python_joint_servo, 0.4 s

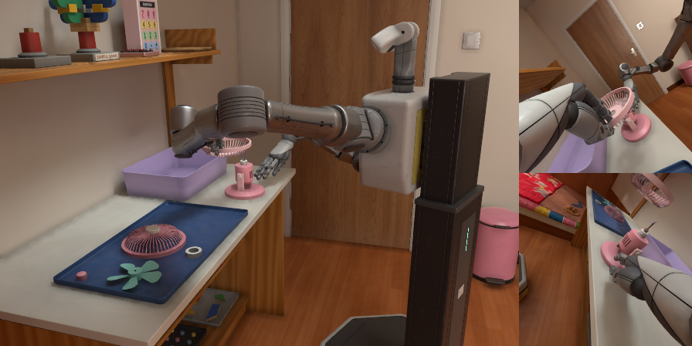R joints 39 24 -18 91 -114 92 136, 573 -53 26, 0 0 -100, 10 99 0, 39, tips 30 105 101, 29 155 104, 5 166 110, -19 157 105. L joints 62 105 -80 111 -4 42 84, 521 336 230, 19 -42 -89, -38 80 -46, 0, tips 17 -41 134, 26 -56 136, 7 -58 135, -11 -47 60. Torso joints 613. Base. Camera -539 1296 594, 64 -70 -30, -74 -67 -3
right.servo_j([0.689, 0.411, -0.317, 1.580, -1.982, 1.611, 2.367])
right.gripper.move(0.039)
right.move_thumb(0.030, 0.105, 0.101)
right.move_index(0.029, 0.155, 0.104)
right.move_middle(0.005, 0.166, 0.110)
right.move_ring(-0.019, 0.157, 0.105)
left.servo_j([1.075, 1.832, -1.391, 1.944, -0.073, 0.726, 1.466])
left.gripper.move(0.000)
left.move_thumb(0.017, -0.041, 0.134)
left.move_index(0.026, -0.056, 0.136)
left.move_middle(0.007, -0.058, 0.135)
left.move_ring(-0.011, -0.047, 0.060)
torso.move(0.613)
base.move(0.000, 0.000, 0.000)

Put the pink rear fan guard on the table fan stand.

right.servo_j([0.687, 0.411, -0.317, 1.583, -1.982, 1.610, 2.367])
right.gripper.move(0.040)
right.move_thumb(0.030, 0.104, 0.101)
right.move_ring(-0.019, 0.156, 0.106)
left.servo_j([1.224, 1.570, -1.413, 1.896, -0.231, 0.626, 1.654])
left.move_thumb(0.017, -0.052, 0.131)
left.move_index(0.025, -0.051, 0.133)
left.move_middle(0.007, -0.054, 0.134)
torso.move(0.614)
